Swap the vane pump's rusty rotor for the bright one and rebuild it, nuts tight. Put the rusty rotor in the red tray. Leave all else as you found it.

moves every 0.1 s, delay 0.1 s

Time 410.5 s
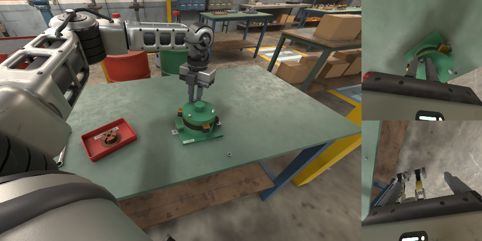C542 R587552260500600500582500443110e619510197 L514579363500600500588500453020e447520336 E534543

L500500500500443500500
L500500500501443500500
L500500500501443500500e500494499
L500500500500443500500
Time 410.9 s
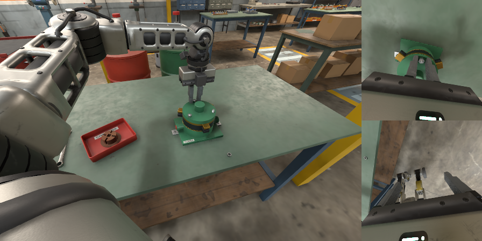C542 R587552260500600500582500443110e619510197 L514579363499600500593500538020e447519336 E534543

L500500500500446499500
L500501500500467500500
L500500500500489500500
L500500500500498500500
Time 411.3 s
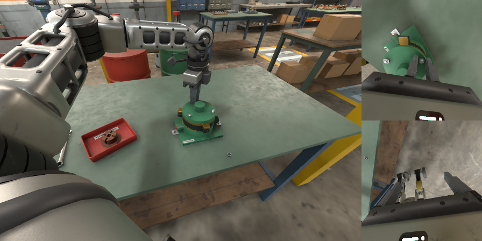C542 R587552260500600500582500443110e619510197 L514579363500600500545500589020e447518335 E534543

hold
L500500500500500500480
hold
hold
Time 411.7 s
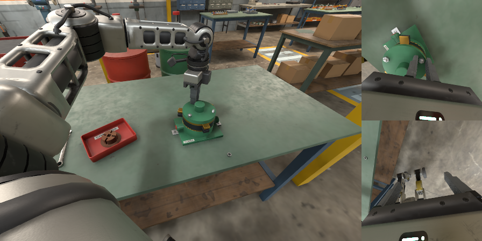C542 R587552260500600500582500443110e619510197 L514579363500600500543500590019e447518335 E534543

hold
L500500501500504500500
L500500501500524500500
L500500501500546500500
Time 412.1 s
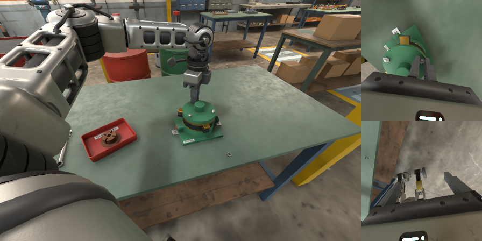C542 R587552260500600500582500443110e619510197 L514579363500600500545500589012e447518335 E534543

L500500501500555500500
L500500501500557500500
L500500501500557500500e500500500
L500500501500557500500
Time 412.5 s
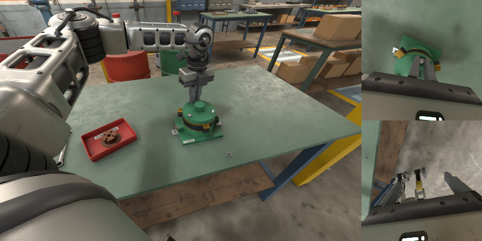C542 R587552260500600500582500443110e619510197 L514579363500600500594500533012e447519336 E534543

L500500501500557500500
L500500501500557500500
L501500501500557500500
L501500501500557500500
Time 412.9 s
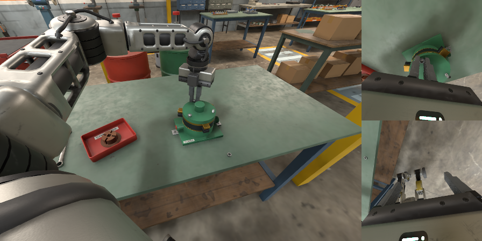C542 R587552260500600500582500443110e619510197 L513579363500600500587500450012e447520336 E534543

L501500501500557500500e500501500
L501500501500557500500
L501500501500558500500
L501500501500558500500
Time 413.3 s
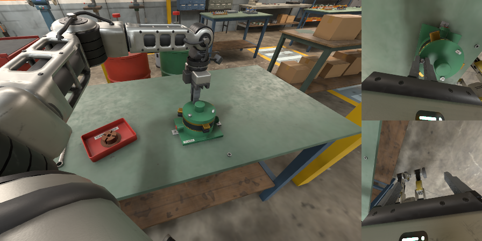C542 R587552260500600500582500443110e619510197 L513579363499600500519500402012e447521336 E534543

L501500500500557499500
L501500500500557500500e500499500
L501500500500557500500
L501500500499557500500
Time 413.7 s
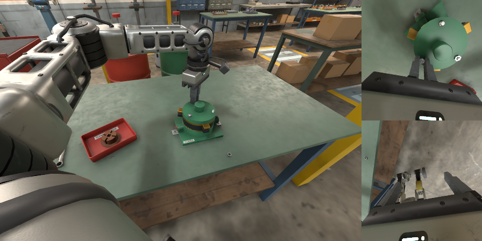C542 R587552260500600500582500443110e619510197 L514580363499600500437500422012e447522336 E534543

L501500500499557500500
L501500500500557500500
L500500500500556500500
L500500500500556500500e500499500
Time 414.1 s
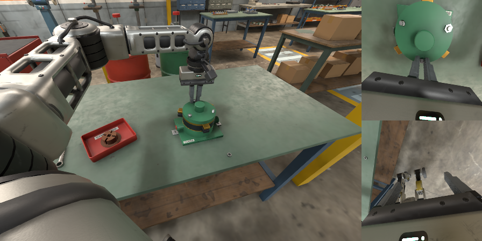C542 R587552260500600500582500443110e619510197 L514580363500600500400500498012e447523336 E534543

L500500500500557500500
L501500500500553500500
L500500500500533500500
hold
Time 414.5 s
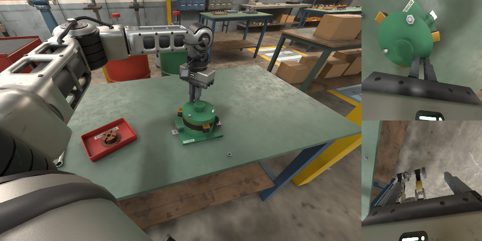C542 R587552260500600500582500443110e619510197 L514579363500600500431500572013e447523336 E534543

L500500500
hold
L500500500500501500510
L500500500500501500508
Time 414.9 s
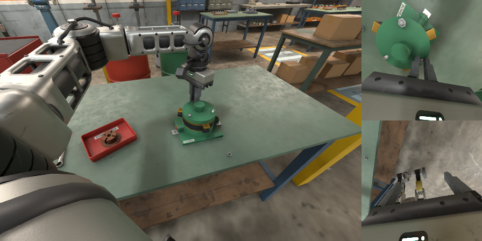C542 R587552260500600500582500443110e619510197 L514579363500600500438500579013e447524336 E534543

hold
hold
L500499500
L500493500
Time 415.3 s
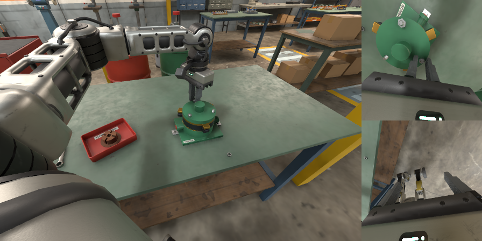C542 R587552260500600500582500443110e619510197 L514579363500600500439500579021e446524336 E534543

L500485500
L501479498500497500500
L503477495500493501510
L509484488500482500500
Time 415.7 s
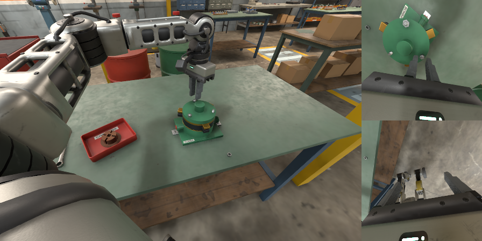C542 R587552260500600500582500443110e619510197 L514572362500600500436500577021e447521336 E534543

L514493480500470500500
L517497472500461500500e510492500
L520498468500455500493e511490499
L521500467500453500500
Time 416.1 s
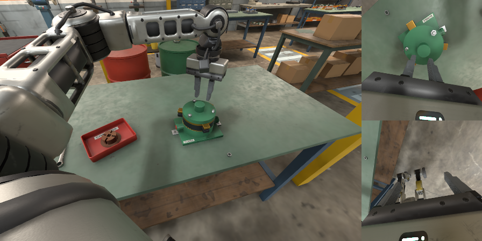C542 R587552260500600500582500443110e619510197 L520569352499600501408499538031e450518336 E534543

L521502467499452499500
L520506467500452499500
L520511467500452500500
L521518468500452500500
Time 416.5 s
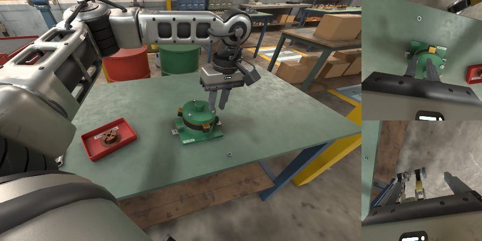C542 R587552260500600500582500443110e619509197 L529570338500600501405500468024e456516335 E534543

L520525469500454499500
L517533473500460499500e521507499
L514538478499466499500
L512539481499472499500
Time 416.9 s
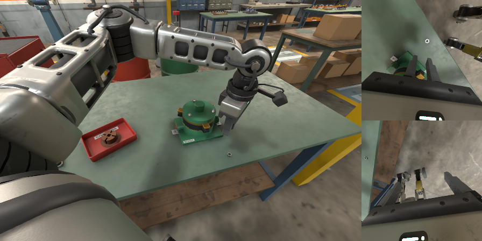C542 R587552260500600500582500443110e619510197 L537583325499600501444500417024e466518335 E534543

L509537484500477500500
L506528490500485500500
L504518495500492500500
L502509498
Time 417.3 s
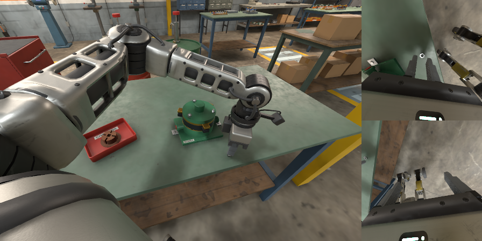C542 R587552260500600500582500443110e619510197 L541597319499600500471500404024e473525335 E534543

hold
hold
hold
L499504501500499499500
L498509501
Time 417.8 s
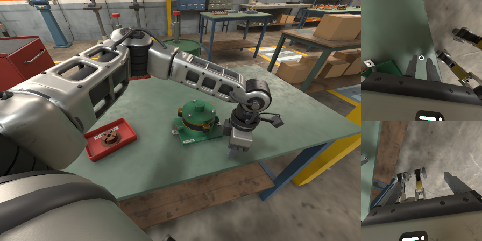C542 R587552260500600500582500443110e619510197 L541599319500600500472500404024e474526334 E534543

L498511501500499500500
L499509501500499500500
L500506500
hold
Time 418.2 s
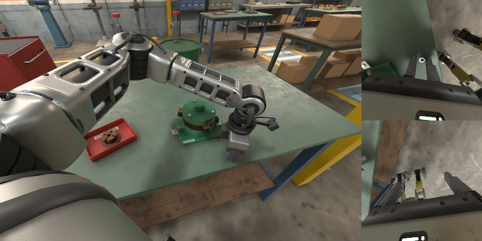C542 R587552260500600500582500443110e619510197 L541603319500600500474500404024e473528335 E534543

hold
hold
L500499500500500500476
hold
L500500500
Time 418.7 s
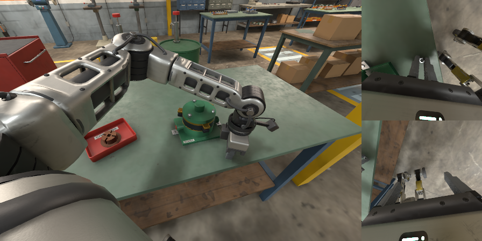C542 R587552260500600500582500443110e619510197 L541603319500600500474500404012e473528335 E534543

hold
L500496500
L500489500
L499480502500493500500
L497472506500481500500
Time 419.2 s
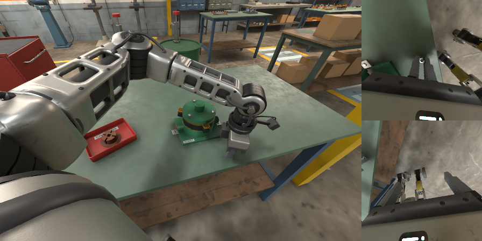C542 R587552260500600500582500443110e619510197 L541601319500600500474500404012e473527335 E534543

L496469511500468500500
L494471514500458500500e490481500
L493472516500453500500
L493473516499452500500
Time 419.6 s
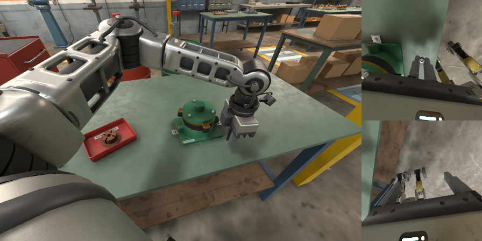C542 R587552260500600500582500443110e619510197 L539588323500600500518500402012e469520335 E534543

L493474515499452500500
L493476515500452500500
L494480516500451500500
L494488516500451501500
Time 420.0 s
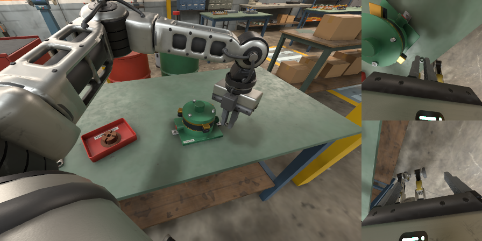C542 R587552260500600500582500443110e619510197 L536577330501600500580499440012e464515335 E534543

L493493516500452501500e494490498
L493495516500452500500
L493495516500451500500
L493495515500452500500
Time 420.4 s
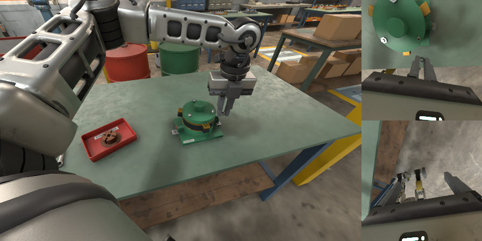C542 R587552260500600500582500443110e619510197 L533573337500600500600500509012e461511334 E534543

L493495515500452500500
L494494515500452500500
L494497514500457500500
L495502511500466500500
